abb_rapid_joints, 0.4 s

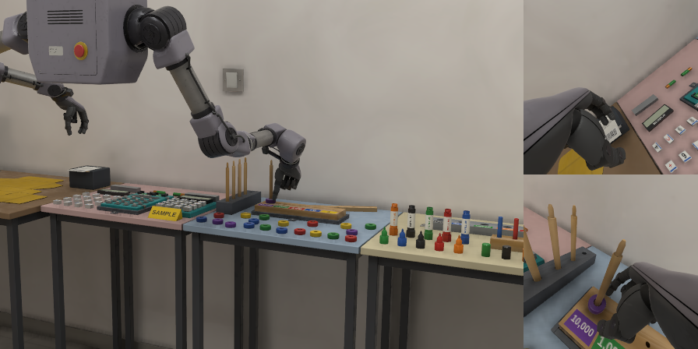R joints 19 15 74 40 -65 -17, 557 -311 62, -11 27 -96, 97 23 -4, 26, tips 14 18 124, 23 76 126, 5 44 68, -12 42 60, -27 39 55. L joints -25 76 120 40 -45 43, 439 462 244, 0 0 -100, -100 0 0, 48, tips 15 -15 124, 23 -78 125, 5 -78 125, -11 -40 66, -27 -38 59. Torso joints 531. Base. Camera -1507 -1339 526, 87 46 -17, 47 -88 1
T_ROB_R: MoveAbsJ [18.5,15.5,74.0,40.2,-64.7,-17.0], vmax, fine, tool0;
T_ROB_R: g_MoveTo 26.4;
T_ROB_R: Set_thumb [14.2,18.1,124.1];
T_ROB_R: Set_index [23.1,75.6,125.7];
T_ROB_R: Set_middle [5.0,43.5,67.5];
T_ROB_R: Set_ring [-11.6,41.6,59.9];
T_ROB_R: Set_little [-27.4,38.7,54.9];
T_ROB_L: MoveAbsJ [-25.3,76.0,120.0,40.1,-44.6,43.4], vmax, fine, tool0;
T_ROB_L: g_MoveTo 48.1;
T_ROB_L: Set_thumb [14.7,-14.8,124.1];
T_ROB_L: Set_index [23.3,-77.9,125.0];
T_ROB_L: Set_middle [5.0,-78.0,125.0];
T_ROB_L: Set_ring [-11.3,-40.3,65.9];
T_ROB_L: Set_little [-27.1,-37.9,59.2];
Set_torso [531.3];
Set_base [0.0,0.0,0.0];

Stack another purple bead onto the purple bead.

T_ROB_R: MoveAbsJ [8.7,19.0,89.2,40.5,-66.5,-8.4], vmax, fine, tool0;
T_ROB_R: g_MoveTo 27.4;
T_ROB_R: Set_thumb [15.3,17.0,124.1];
T_ROB_R: Set_index [22.6,76.0,125.6];
T_ROB_R: Set_middle [5.0,43.5,73.5];
T_ROB_R: Set_ring [-11.5,40.4,66.0];
T_ROB_R: Set_little [-27.6,37.5,58.8];
T_ROB_L: MoveAbsJ [-26.5,77.5,120.0,39.6,-43.3,45.0], vmax, fine, tool0;
T_ROB_L: g_MoveTo 48.0;
T_ROB_L: Set_thumb [15.0,-14.6,124.0];
T_ROB_L: Set_middle [5.0,-77.8,125.1];
T_ROB_L: Set_ring [-11.4,-40.3,66.0];
T_ROB_L: Set_little [-27.2,-37.8,59.3];
Set_base [0.1,0.0,0.0];
